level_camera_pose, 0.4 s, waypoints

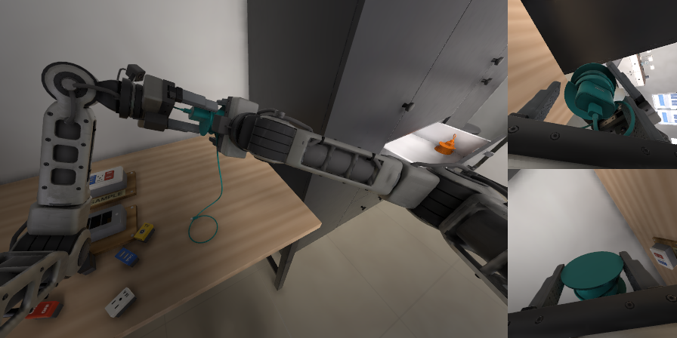R -87 204 398, -55 27 80, -26 85 -46, 78. L -117 186 380, 80 46 40, 59 -71 -37, 92. Base. Head 6 42. Camera 625, 0 67 74, 100 0 0
R478551349445527580474585454078 L471547345580546540559429463092 B500500500 E500500

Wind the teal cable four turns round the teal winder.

R478551349442539572483580442068 L470547345580545540546497411092
